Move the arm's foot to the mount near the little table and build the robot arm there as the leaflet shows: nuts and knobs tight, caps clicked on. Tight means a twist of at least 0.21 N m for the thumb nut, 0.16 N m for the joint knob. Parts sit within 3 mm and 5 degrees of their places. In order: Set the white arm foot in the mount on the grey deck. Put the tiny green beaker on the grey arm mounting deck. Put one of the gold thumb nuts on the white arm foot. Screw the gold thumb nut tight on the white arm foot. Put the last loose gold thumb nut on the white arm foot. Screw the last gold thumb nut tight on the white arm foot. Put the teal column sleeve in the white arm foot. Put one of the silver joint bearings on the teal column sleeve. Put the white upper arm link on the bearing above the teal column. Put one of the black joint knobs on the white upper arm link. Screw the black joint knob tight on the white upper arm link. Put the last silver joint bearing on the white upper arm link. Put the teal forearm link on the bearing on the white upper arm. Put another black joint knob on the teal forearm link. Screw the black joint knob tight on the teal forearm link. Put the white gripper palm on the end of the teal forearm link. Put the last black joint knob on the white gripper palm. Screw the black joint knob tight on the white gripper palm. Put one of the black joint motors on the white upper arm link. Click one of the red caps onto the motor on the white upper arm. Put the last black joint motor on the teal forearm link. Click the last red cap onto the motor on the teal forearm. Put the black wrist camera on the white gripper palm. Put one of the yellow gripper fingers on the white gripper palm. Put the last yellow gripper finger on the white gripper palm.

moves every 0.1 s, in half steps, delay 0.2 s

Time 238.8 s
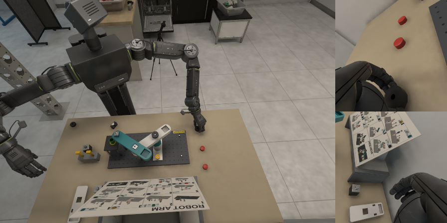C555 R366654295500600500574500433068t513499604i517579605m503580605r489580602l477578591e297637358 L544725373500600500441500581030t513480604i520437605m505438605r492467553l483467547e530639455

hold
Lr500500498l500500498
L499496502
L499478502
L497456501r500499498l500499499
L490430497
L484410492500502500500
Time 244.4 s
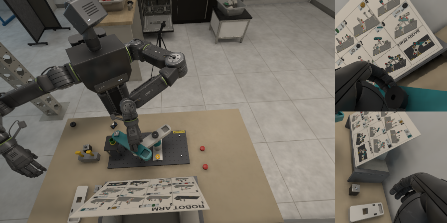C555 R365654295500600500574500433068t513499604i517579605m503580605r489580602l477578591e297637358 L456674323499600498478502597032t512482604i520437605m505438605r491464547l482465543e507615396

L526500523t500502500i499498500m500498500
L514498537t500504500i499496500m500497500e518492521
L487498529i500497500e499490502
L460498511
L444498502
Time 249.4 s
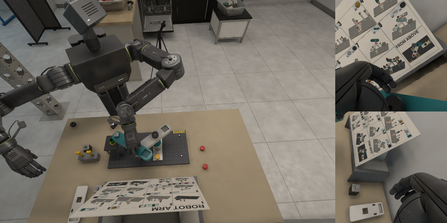C555 R365654295500600500574500433068t513499604i517579605m503580605r489580602l477578591e297637358 L455674319500600501478499598045t517492605i520434606m505434605r492466556l482467550e505615393

Lt497489500
Lt499492499
hold
Lt502495499
L498498521
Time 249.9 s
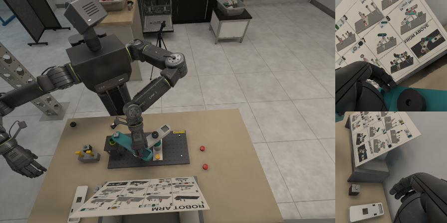C555 R365654295500600500574500433068t513499604i517579605m503580605r489580602l477578591e297637358 L462675318500600500478500598042t510488605i520434606m505433605r492466556l482467550e508616396

L491498556t503496500
L476498567t504498500
L459496548t502502501
L443498522t501504501e473494474
L435498511e462494464
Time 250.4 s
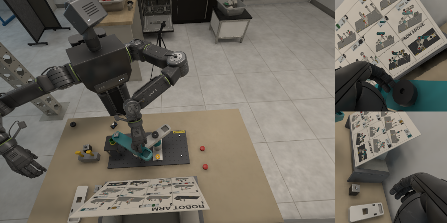C555 R365654295500600500574500433068t513499604i517579605m503580605r489580602l477578591e297637358 L460674324500600500478500598037t512483604i520434606m505433605r492466556l482467550e510615398

L447500490t500502500e463494467
L472500458i501507499m500505500
L509498446i500503500m500508500
L540498463i500501500
L560500485i500499500m500501500
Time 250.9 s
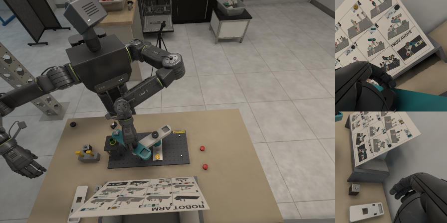C555 R365655295500600500574500433068t513499604i517579605m503580605r489580602l477578591e297637358 L450674323500600500478500597042t513487605i520434605m505431605r492466556l482467550e504614392

L569500494t498500500m500499500
L555500516i500499500
L527500551t493493500
L492500562t495491499e520490522
L463498544t499497500e495488497
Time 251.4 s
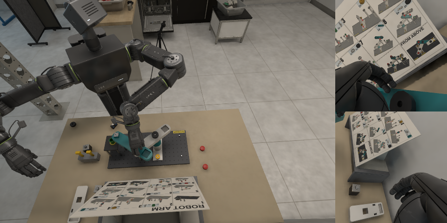C555 R365654295500600500574500433068t513499604i517579605m503580605r489580602l477578591e297637358 L460674320500600500478500598046t514492605i520434605m505434605r492466556l482467550e509616397

L443498522t501499500
L434498513t502501500
L447498492i500505500
L475500457i500507500
L509498446i500503500m501508499
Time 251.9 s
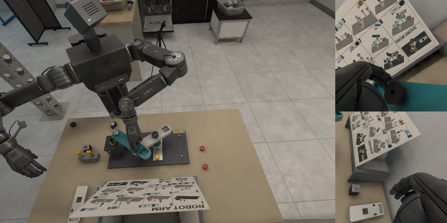C555 R365654295500600500574500433068t513499604i517579605m503580605r489580602l477578591e297637358 L454674326500600500477500597046t512487604i520429605m505428606r492466556l482467550e507614395

L539498462i500500499
L559500484i500499500m500501500
L569500494e531500528
L555500516t496498500m500499500e531496530
L529500552t493492500e533488536
